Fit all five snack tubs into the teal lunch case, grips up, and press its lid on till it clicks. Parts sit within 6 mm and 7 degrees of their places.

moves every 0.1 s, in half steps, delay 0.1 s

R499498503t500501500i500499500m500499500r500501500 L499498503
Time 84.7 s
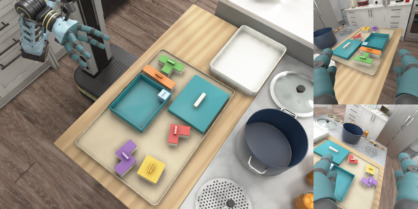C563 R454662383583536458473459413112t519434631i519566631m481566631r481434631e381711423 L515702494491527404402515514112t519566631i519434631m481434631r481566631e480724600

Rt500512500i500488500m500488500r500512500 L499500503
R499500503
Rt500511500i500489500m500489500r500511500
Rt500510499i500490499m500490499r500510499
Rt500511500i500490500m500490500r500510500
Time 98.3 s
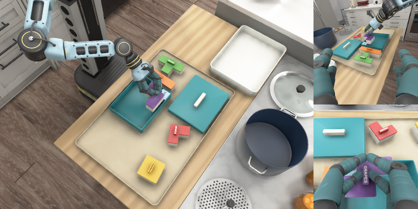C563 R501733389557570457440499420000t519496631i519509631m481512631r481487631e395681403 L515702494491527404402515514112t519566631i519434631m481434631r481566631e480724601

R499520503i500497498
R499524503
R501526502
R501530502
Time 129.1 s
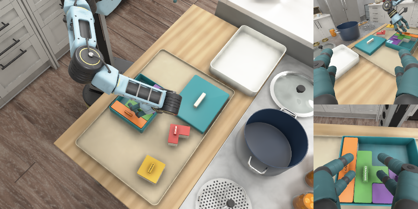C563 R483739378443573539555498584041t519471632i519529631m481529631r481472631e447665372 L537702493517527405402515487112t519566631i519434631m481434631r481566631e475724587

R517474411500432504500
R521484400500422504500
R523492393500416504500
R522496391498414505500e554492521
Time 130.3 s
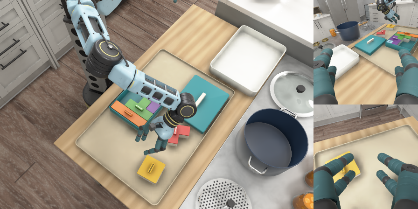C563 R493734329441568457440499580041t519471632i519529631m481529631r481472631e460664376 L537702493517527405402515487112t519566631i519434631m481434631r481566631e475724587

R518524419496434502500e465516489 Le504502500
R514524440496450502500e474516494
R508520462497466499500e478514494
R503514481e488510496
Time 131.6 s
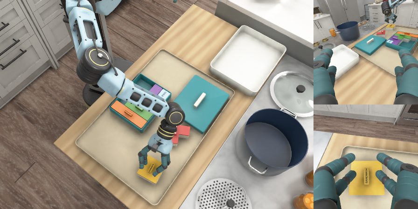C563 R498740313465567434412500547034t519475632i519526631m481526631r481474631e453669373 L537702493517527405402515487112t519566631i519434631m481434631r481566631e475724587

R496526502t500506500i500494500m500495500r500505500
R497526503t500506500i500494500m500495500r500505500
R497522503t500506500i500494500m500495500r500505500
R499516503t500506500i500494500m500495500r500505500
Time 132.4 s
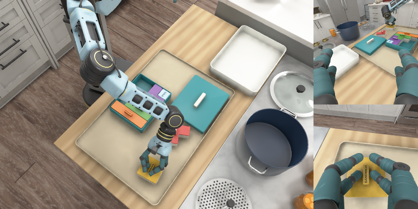C563 R497746313465567434412500547007t519489631i519513631m481515631r481485631e455671374 L537702493517527405402515487112t519566631i519434631m481434631r481566631e475724587

Rt500505500i500494500m500495500r500505500
Rt500501500i500496500m500499500r500501500
Rt500503497i500493496m500492496r500508496
Rt500505497i500491495m500490495r500510495
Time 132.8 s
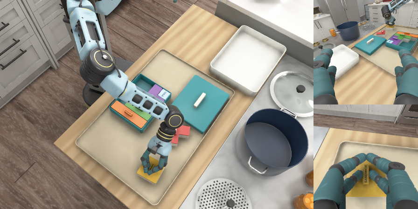C563 R497746313465567434412500547000t519494631i519507632m481513632r481488632e455671374 L537702493517527405402515487112t519566631i519434631m481434631r481566631e475724587

R498498501t500502499i500496498m500495498r500506498
R498492501i500497498r500505498
R499482503
R499464503t500502499
R500446504
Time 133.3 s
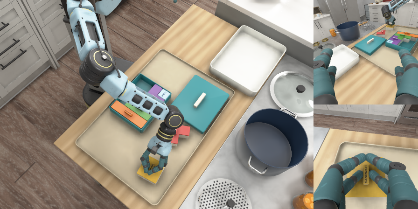C563 R497745313465567434412500547000t519494631i519507630m481513631r481488631e454671374 L537702493517527405402515487112t519566631i519434631m481434631r481566631e475724587

R499428507
R496418517
R493420540498502501500
R491430567498504501500
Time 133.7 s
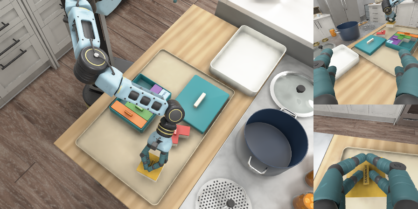C563 R497737313466567434411500547000t519494630i519507630m481513631r481488631e451667373 L537702493517527405402515487112t519566631i519434631m481434631r481566631e475724587

R486450597
R483466620500506500500
R481482636501508502500
R480490645501508502500
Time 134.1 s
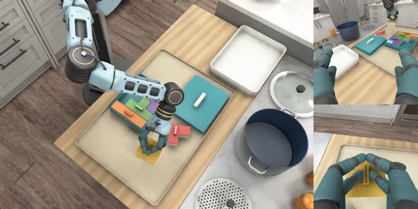C563 R496728325465566434412501548000t519494630i519507630m481513631r481488631e444664371 L537702493517527405402515487112t519566631i519434631m481434631r481566631e475724587

R479496647501508502500e503496503
R480498649501508502500e516496502
R480498649501508502500e523496503
R480498649501508502500e535498505
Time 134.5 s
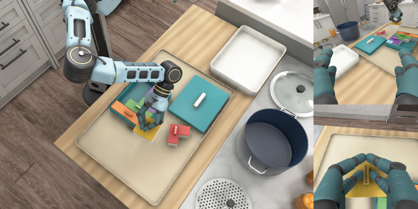C563 R493727350462566435414501551000t519494630i519507630m481513631r481488631e443664371 L537702493517527405402515487112t519566631i519434631m481434631r481566631e475724587

R479500647501508502500e544500508
R480500649502508499500e558488515
R479500647503508501500e570476518
R477500648501508502500e582474525
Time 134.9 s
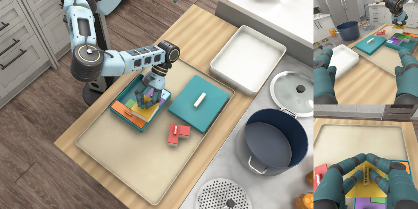C563 R490727373460567437416501554000t519494630i519507630m481513631r481488631e448663372 L537702493517527405402515487112t519566631i519434631m481434631r481566631e475724587

R478502645501508502500e588476530
R478508639501508502500e598480544
R481516621e593480548
R482520598501506502500e582480546
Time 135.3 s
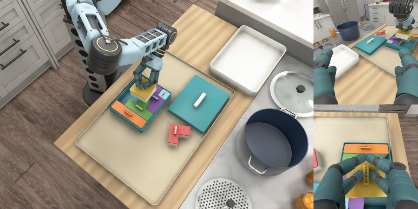C563 R487728395458566438417501556000t519494630i519507630m481513631r481488631e461660376 L537702493517527405402515487112t519566631i519434631m481434631r481566631e475724587

R487522568e561488537
R491520541
R495518519502504499500
R497512508
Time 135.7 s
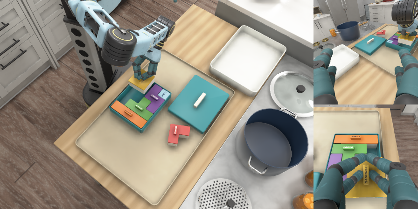C563 R485731405457566439418500558000t519494630i519507630m481513631r481488631e472657383 L537702494517527405402515487112t519566631i519434631m481434631r481566631e475724587

hold
hold
hold
hold
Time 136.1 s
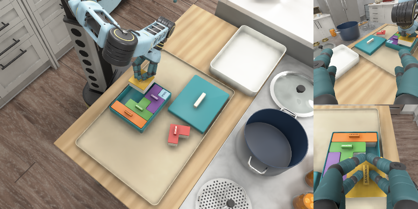C563 R485732406456567439419500558000t519494630i519507630m481513631r481488631e473658383 L537702493517527405402515487112t519566631i519434631m481434631r481566631e475724587

hold
hold
R497502499501502502500
R498506496502504504500
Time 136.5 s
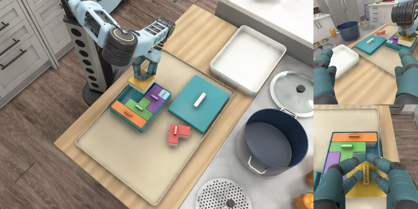C563 R485732406456567440419500559000t519494630i519507630m481513631r481488631e473658383 L537702493517527405402515487112t519566631i519434631m481434631r481566631e475724587

R498510496
R497514499
R498518501
R498520501
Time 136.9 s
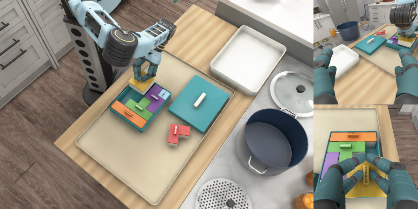C563 R485734405454566441420498560000t519494630i519507630m481513631r481488631e473659383 L537702493517527405402515487112t519566631i519434631m481434631r481566631e475724587

R498524501
R498528501
R499532503
R499536503
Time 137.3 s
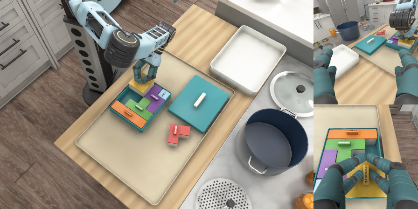C563 R485738405454566441420498560000t519494630i519507630m481513631r481488631e474661384 L537702493517527405402515487112t519566631i519434631m481434631r481566631e475724587

R499534503
R499532503
R501524502i500497499
R499518503
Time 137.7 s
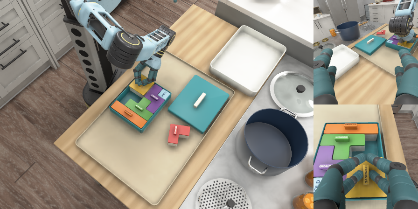C563 R485743406454566441420498560000t519494630i519507630m481513631r481488631e476664385 L537702493517527405402515487112t519566631i519434631m481434631r481566631e475724587

R498510501
hold
R498502501
hold
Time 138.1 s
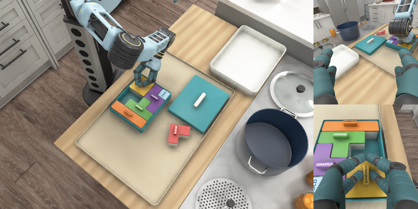C563 R485745406454566441420498560000t519494630i519507631m481513631r481488631e476665385 L537702493517527405402515487112t519566631i519434631m481434631r481566631e475724587

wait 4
R497500499
hold
hold
Rt500499500i500498499m500497499r500503499
Rt500491501i500508501m500504500r500495500
R500498500t500481501i500518501m500513500r500486500
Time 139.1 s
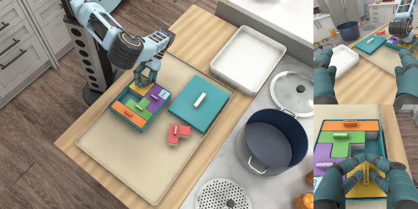C563 R485745406454566441420498560000t519493631i519507630m481513631r481488631e476665385 L537702493517527405402515487112t519566631i519434631m481434631r481566631e475724587

Rt500480500i500520500m500515499r500484500
Ri500515500m500512500r500484500
Rr500491500
Rr500497500
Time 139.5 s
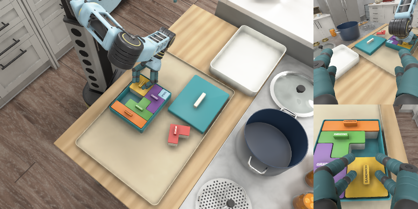C563 R485745405454566441420498560037t519473631i519526631m481527631r481472631e476665385 L537702493517527405402515487112t519566631i519434631m481434631r481566631e475724587

Ri500502500
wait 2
R497496499
R497490499
R497478499
R499464498
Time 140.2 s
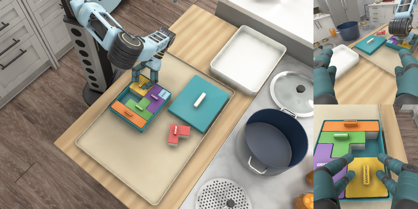C563 R485745405454566441420498560040t519472631i519528631m481528631r481471631e476665385 L537702493517527405402515487112t519566631i519434631m481434631r481566631e475724587

R507452486500496500500
R519446468500492500500
R536448442500484500500
R552460418500478500500
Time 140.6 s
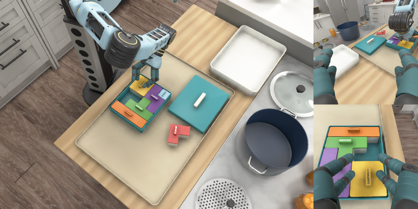C563 R486740404455567440419498559040t519472631i519528631m481528631r481471631e474661383 L537702493517527405402515487112t519566631i519434631m481434631r481566631e475724587

R565474395498474501500
R575486382497470499500e473476487
R580492374497468499500e479480491
R583498372497466499500e478488489
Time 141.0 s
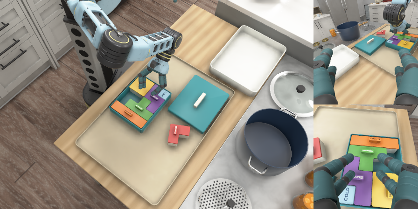C563 R496734389463567436413498549040t519472631i519529631m481528631r481471631e469657381 L537702493517527405402515487112t519566631i519434631m481434631r481566631e475724587

R583502370499464498500e474508485
R583508370498464496500e476526484
R578514375498466496500e476538484
R571520384497468497500e482542488
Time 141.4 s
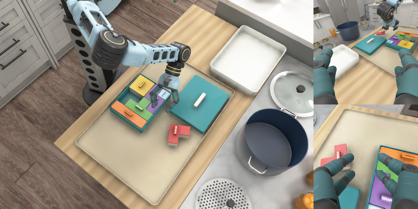C563 R509734370475567430406498533040t519472631i519529631m481528631r481471631e465657379 L537702493517527405402515487112t519566631i519434631m481434631r481566631e475724587

R560524404497474497500e488538492
R544524428497480499500e499528498
R527520454499486498500
R514516477
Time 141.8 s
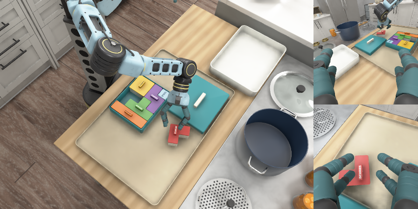C563 R520737353485567427402499519040t519472631i519529631m481528631r481471631e463663377 L537702493517527405402515487112t519566631i519434631m481434631r481566631e475724587

hold
hold
hold
hold
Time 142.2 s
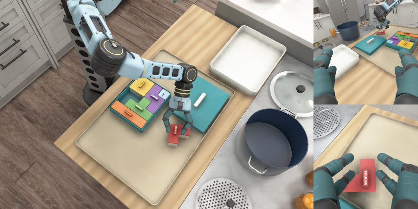C563 R522740350488567427401499516040t519472631i519529631m481528631r481471631e464664377 L537702493517527405402515487112t519566631i519434631m481434631r481566631e475724587

R498504501t500504500i500495500m500495500r500505500
R498510501
R498518501497500499500t500505500i500495500m500495500r500505500
R499524503t500504500i500495500m500495500r500505500
R499528503t500504500i500495500m500495500r500505500e506524504
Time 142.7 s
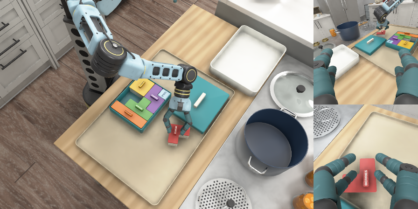C563 R522741350488567426401500516032t519476631i519524631m481524631r481475631e464665378 L537702493517527405402515487112t519566631i519434631m481434631r481566631e475724587

R499528503t500504500i500495500m500495500r500505500e501528502
R496522502t500504500i500495500m500495500r500505500e498522501
R498516501t500504500i500495500m500495500r500505500
Rt500504500i500495500m500495500r500505500
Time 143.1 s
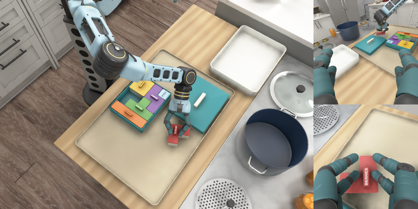C563 R522745350488566426401500516023t519480631i519520631m481519631r481480631e465668378 L537702493517527405402515487112t519566631i519434631m481434631r481566631e475724587

Rt500504500i500495500m500495500r500505500
Rt500504500i500495500m500495500r500505500
Rt500504500i500495500m500494500r500505500
Rt500504500i500495500m500494500r500505500
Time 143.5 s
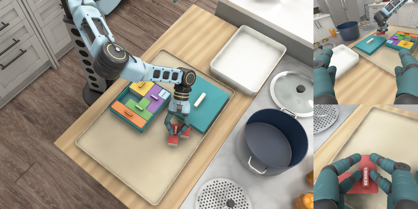C563 R522746350488566426401500516012t519485631i519513631m481514631r481486631e465669378 L537702493517527405402515487112t519566631i519434631m481434631r481566631e474723587

Rt500504500i500495500m500499499r500500499
Rt500504500i500495500m500499499r500500499
Rt500504500i500495500
Rt500504500
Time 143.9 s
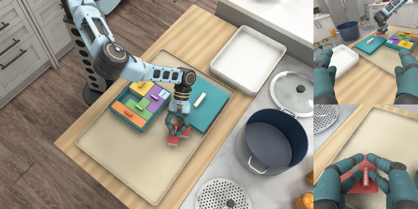C563 R522746350488566426401500516001t519490631i519508631m481513632r481487631e465669378 L537702493517527405402515487112t519566631i519434631m481434631r481566631e474723587

R498494501t500504500
R498484501t500502499i500496498m500495498r500504499
R498466501i500494497m500494498r500505498
R496446502
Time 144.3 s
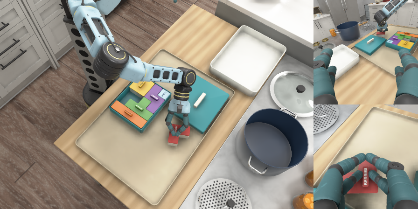C563 R522746350488566426401500516000t519493631i519506631m481512631r481487631e465669378 L537702493517527405402515487112t519566631i519434631m481434631r481566631e474723587

R493428505t500502499
R487418510500502500500
R471422525500508500500
R451432540500514500500
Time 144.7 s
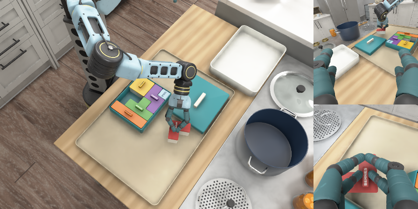C563 R521735351488566426401500516000t519492631i519505631m481512631r481487631e461665376 L537702493517527405402515487112t519566631i519434631m481434631r481566631e474723587

R431450557500520500500
R415468572500524500500
R402482582501526502500
R395492587501528502500e474500494
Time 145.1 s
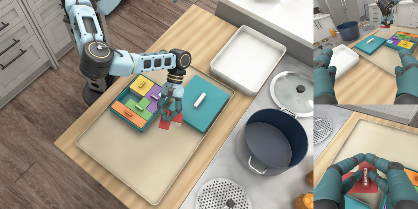C563 R511728360482566428403501525000t519492631i519505631m481512631r481487631e455662374 L537702493517527405402515487112t519566631i519434631m481434631r481566631e474723587

R393496587501528502500
R393498587499530503500
R393500587499530503500e482500494
R393500587499530503500e496490500
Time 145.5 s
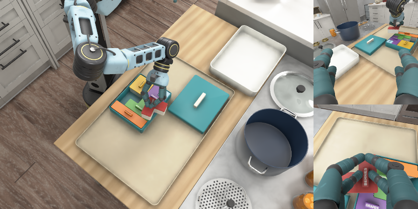C563 R497727371473567430407501537000t519492631i519505631m481512631r481487631e450663373 L537702493517527405402515487112t519566631i519434631m481434631r481566631e475724587

R393504586501530502500e501480502
R398508583501530502500e505486502
R411514572501526502500e504494500
R427520558501522502500e510502502
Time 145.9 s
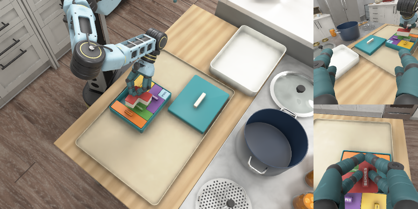C563 R479728386462566436414501551000t519492631i519505631m481512631r481487631e449661372 L537702493517527405402515487112t519566631i519434631m481434631r481566631e475724587

R450522540e510510502
R469522526501510502500e509512501
R484516513e507510501
R492512506t500502499i500496498e504504500
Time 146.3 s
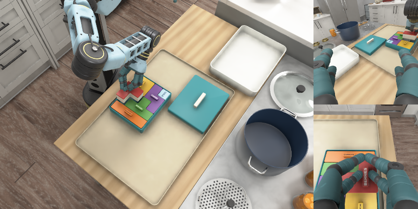C563 R471731392457566439418500558000t519492631i519505631m481512631r481487631e450662373 L537702493517527405402515487112t519566631i519434631m481434631r481566631e475724587

hold
hold
hold
hold
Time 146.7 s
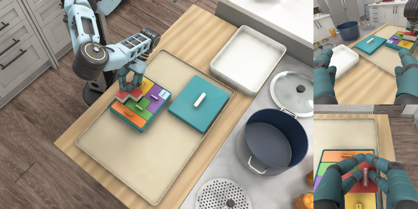C563 R470732392456566439419500559000t519492631i519505631m481512631r481487631e451662373 L537702493517527405402515487112t519566631i519434631m481434631r481566631e475724587

R499500503499500498500
R498502505498500496500
R499504507500498494500
R499504507500498494500
R498508505t500501499i500497498
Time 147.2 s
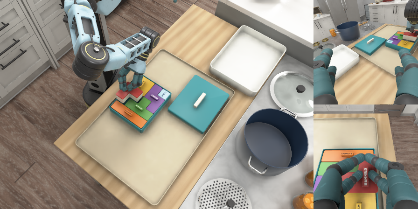C563 R470733393457567439419501558000t519492631i519505631m481512631r481487631e451662373 L537702493517527405402515487112t519566631i519434631m481434631r481566631e475724587

R499510503
R498514501
R498518501
R498522501
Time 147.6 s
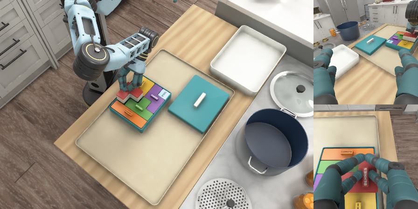C563 R470734393459567439418503558000t519492630i519505630m481512631r481487631e452663373 L537702493517527405402515487112t519566631i519434631m481434631r481566631e475724587

R498526501501500497500
R497532499503500497500
R497534499505500496500
R497534497505500496500
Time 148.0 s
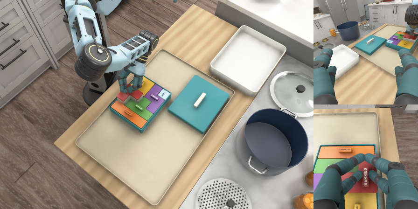C563 R470738393459568439419503558000t519492630i519505630m481512631r481487631e453664373 L537702493517527405402515487112t519566631i519434631m481434631r481566631e475724587

R495532498505500496500t500502500i500496499
R496526500
R498518501
R498510501t500502499
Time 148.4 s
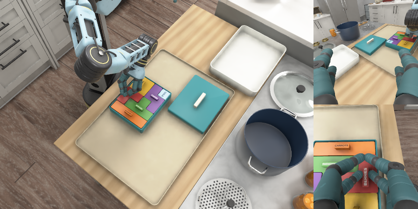C563 R470744393460570441419503558000t519492631i519505630m481512631r481487631e452666373 L537702493517527405402515487112t519566631i519434631m481434631r481566631e475724587

hold
hold
hold
Ri500497498
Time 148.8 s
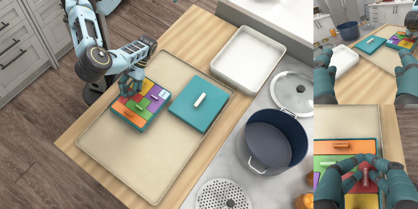C563 R470745393460570441419503558000t519492630i519505631m481512631r481487631e452667373 L537702493517527405402515487112t519566631i519434631m481434631r481566631e475724587

Rt500496500i500503499m500501499r500499499
Rt500486501i500516501m500511500r500490500
Rt500480501i500523501m500517501r500485501
Rt500483501i500521501m500516501r500486501
Rt500490500m500510500
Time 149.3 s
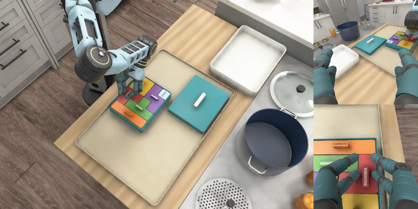C563 R470745393460570441419503558027t519477632i519520632m481522631r481477631e452667373 L537702493517527405402515487112t519566631i519434631m481434631r481566631e475724587

hold
Rm500506500
Rm500506500
Rm500507501
hold
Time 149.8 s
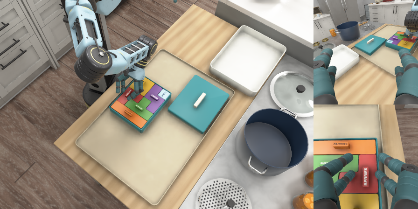C563 R470745392460570441419503558042t519470631i519529631m481527631r481471631e452667373 L537702493517527405402515487112t519566631i519434631m481434631r481566631e475724587

R498498501m500501500
Rm500499500
R498492501m500498500
R499484503
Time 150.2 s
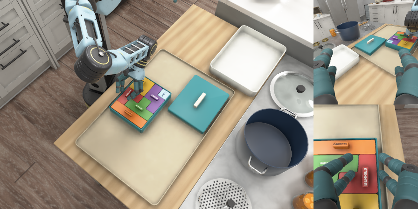C563 R470745393460570441419503558043t519470631i519529631m481531631r481471631e452667373 L537702493517527405402515487112t519566631i519434631m481434631r481566631e475724587

R501470502
R507458501502500499500
R523448499507500495500
R544446497512500493500
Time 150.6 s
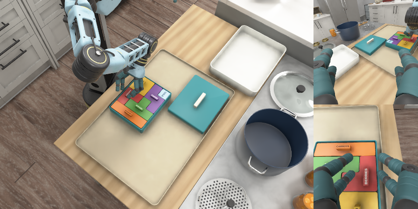C563 R471741393461571441419503558043t519470631i519529631m481530631r481471631e451665373 L537702493517527405402515487112t519566631i519434631m481434631r481566631e475724587

R574456495519500488500e496470500
R597468494524500484500
R617482495526500480500
R627492493530500479500
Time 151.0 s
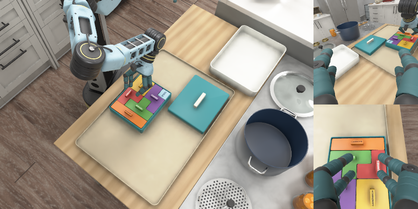C563 R482734392465579449419502558043t519470631i519529631m481530631r481471631e449662372 L537702493517527405402515487112t519566631i519434631m481434631r481566631e475724587

R633498492532498478500
R633500492531498476500
R634502494531498476500
R634504494531500476500e548498517
